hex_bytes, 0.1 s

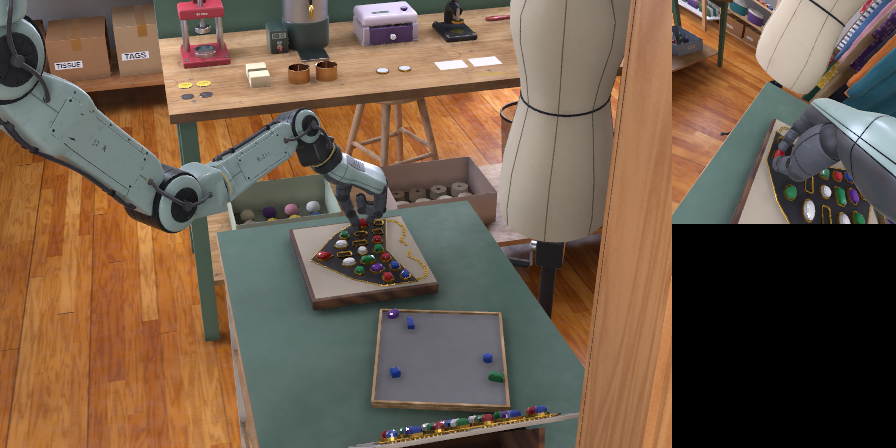R 25 945 1685, 0 99 12, 99 -1 11, 2, tips 19 41 149, 21 72 150, 8 53 84, -13 49 75. Camera 993, -1 49 87, 100 3 0

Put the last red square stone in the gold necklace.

7FE800808800800800FFB800800800800800800800800800800800800
